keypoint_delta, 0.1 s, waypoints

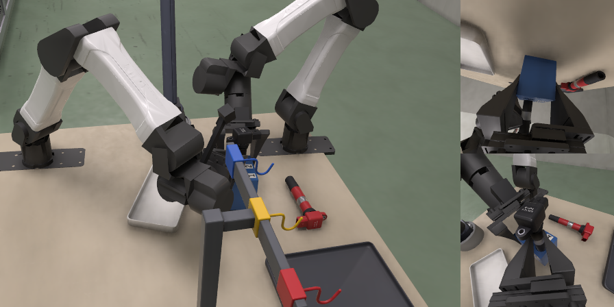R 58 559 751, 56 45 69, 80 -9 -59, 21. L 62 639 817, 8 72 -69, 99 0 12, 60. Camera 685, 4 59 80, 100 -7 0

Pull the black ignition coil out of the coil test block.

R500501500509498495494500506 L500499499488501500509502504
